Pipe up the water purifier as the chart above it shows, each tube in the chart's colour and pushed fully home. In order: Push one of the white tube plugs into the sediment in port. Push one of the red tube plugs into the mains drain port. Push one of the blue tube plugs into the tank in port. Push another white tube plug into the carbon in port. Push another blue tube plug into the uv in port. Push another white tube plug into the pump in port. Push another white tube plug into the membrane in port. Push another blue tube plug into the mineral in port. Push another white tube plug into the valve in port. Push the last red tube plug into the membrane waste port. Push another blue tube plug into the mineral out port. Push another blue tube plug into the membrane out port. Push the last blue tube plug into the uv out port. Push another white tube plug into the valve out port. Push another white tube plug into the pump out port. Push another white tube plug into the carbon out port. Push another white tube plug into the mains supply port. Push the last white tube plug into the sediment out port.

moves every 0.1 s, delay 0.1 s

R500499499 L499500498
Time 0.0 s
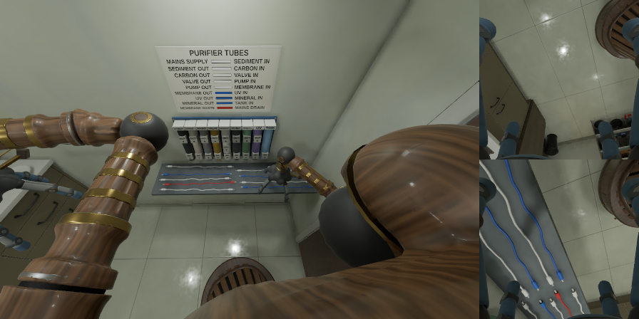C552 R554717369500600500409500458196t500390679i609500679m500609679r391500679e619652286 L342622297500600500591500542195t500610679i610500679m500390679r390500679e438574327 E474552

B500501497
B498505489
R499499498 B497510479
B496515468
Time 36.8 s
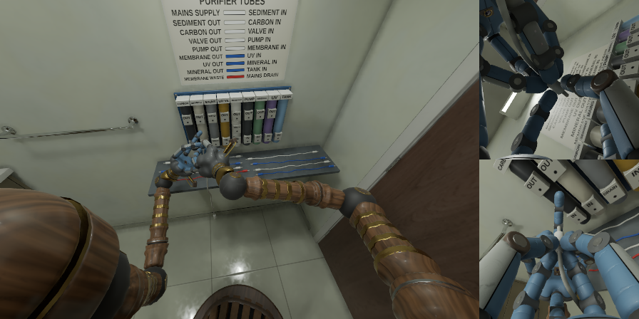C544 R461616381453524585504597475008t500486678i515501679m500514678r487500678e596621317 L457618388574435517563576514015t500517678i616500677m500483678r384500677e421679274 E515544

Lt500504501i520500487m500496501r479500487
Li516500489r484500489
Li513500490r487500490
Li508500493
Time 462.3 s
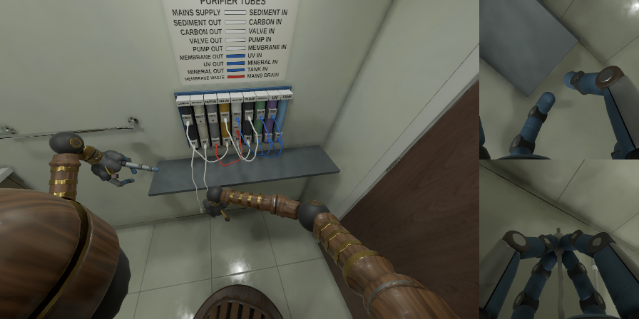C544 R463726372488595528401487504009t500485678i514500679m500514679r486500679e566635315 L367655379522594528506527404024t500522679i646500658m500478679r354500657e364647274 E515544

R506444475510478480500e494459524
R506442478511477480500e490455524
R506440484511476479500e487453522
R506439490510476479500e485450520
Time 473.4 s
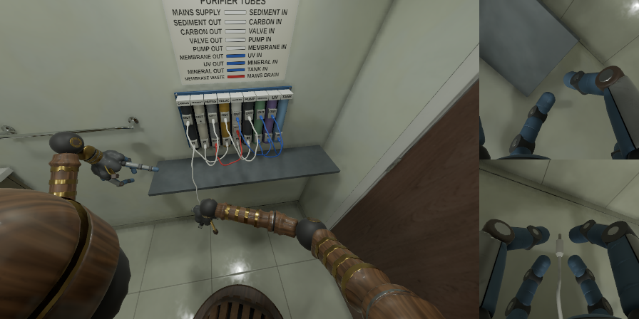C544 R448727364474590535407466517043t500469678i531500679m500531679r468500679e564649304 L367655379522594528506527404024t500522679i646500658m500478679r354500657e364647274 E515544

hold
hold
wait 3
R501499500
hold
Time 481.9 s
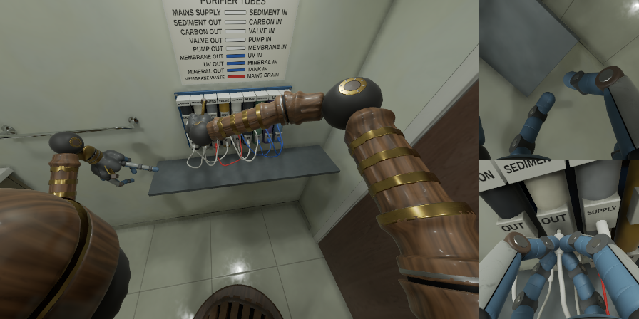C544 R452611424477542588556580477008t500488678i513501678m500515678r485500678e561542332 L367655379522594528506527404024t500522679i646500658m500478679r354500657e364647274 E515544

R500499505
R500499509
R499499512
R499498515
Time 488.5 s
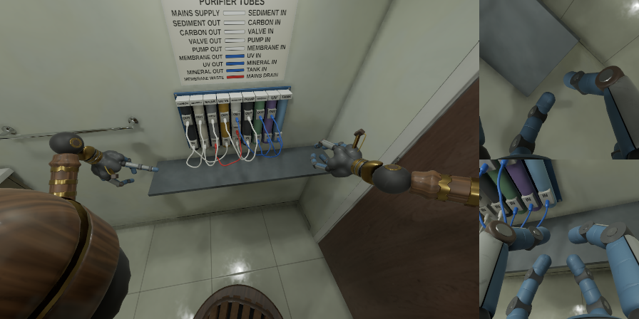C544 R589620381477541588556580477040t500470679i530500679m500529679r470500679e667547247 L367655380522594528506527404024t500522679i646500658m500478679r354500657e363647274 E515544

hold
hold
R499499499
hold
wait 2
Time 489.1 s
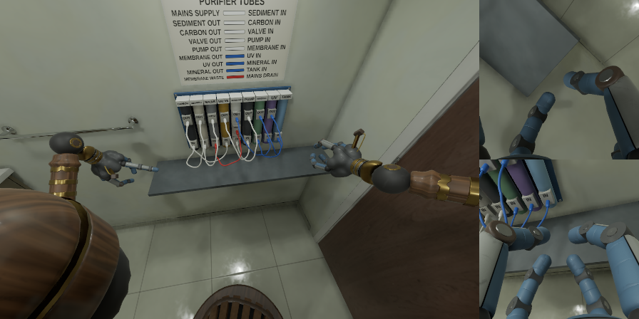C544 R589620381477541588556580477040t500470679i530500679m500529679r470500679e667547247 L367655380521594528506527404024t500522679i646500658m500478679r354500657e363647274 E515544

hold
hold
hold
hold
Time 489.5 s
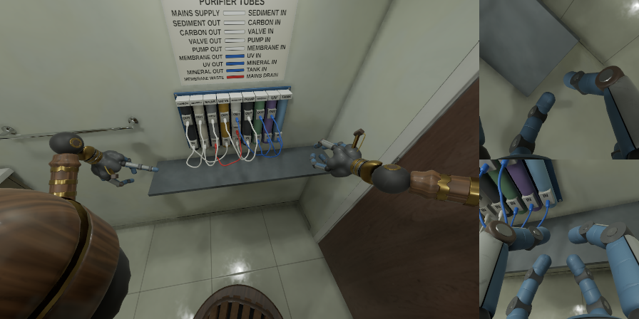C544 R589620381477541588556580477040t500470679i530500679m500529679r470500679e667547247 L367655380521594528506527404024t500522679i646500658m500478679r354500657e363647274 E515544

hold
hold
hold
hold
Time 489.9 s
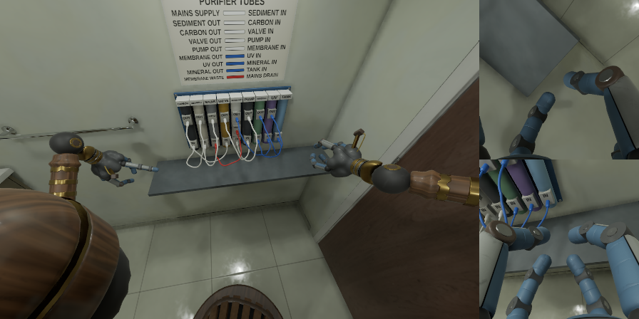C544 R589620381477541588556580477040t500470679i530500679m500529679r470500679e667547247 L367655380522594528506527404024t500522679i646500658m500478679r354500657e363647274 E515544

done
